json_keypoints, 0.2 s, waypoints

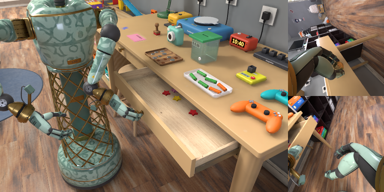R 414 -111 65, -25 87 -44, 87 0 -50, 52, tips 13 7 105, 18 72 105, 3 72 105. L 441 147 27, -1 82 -57, -100 -1 0, 24, tips 13 -22 104, 18 -60 105, 1 -56 108. Camera 1099 -138 584, -75 37 -55, 45 89 -2
{"right": {"points": [443.6, -214.6, 117.5, 382.6, -110.7, 83.2, 444.8, -110.9, 47.3], "thumb": [12.7, 7.1, 104.7], "index": [17.8, 71.5, 105.1], "middle": [3.5, 71.5, 105.2]}, "left": {"points": [441.7, 48.7, 95.9, 419.1, 147.0, 27.3, 462.8, 147.5, 27.5], "thumb": [13.1, -21.9, 104.3], "index": [17.5, -60.2, 105.1], "middle": [1.4, -56.3, 108.5]}}

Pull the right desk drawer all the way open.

{"right": {"points": [443.5, -215.2, 117.4, 382.2, -111.3, 83.4, 445.1, -111.4, 47.1], "thumb": [12.8, 6.8, 104.7], "index": [17.7, 71.7, 105.1], "middle": [3.5, 71.4, 105.2]}, "left": {"points": [440.1, 44.1, 96.5, 426.3, 142.6, 27.8, 455.1, 142.5, 27.9], "thumb": [14.2, -36.9, 100.3], "index": [17.5, -50.2, 103.2], "middle": [3.4, -47.3, 105.4]}}
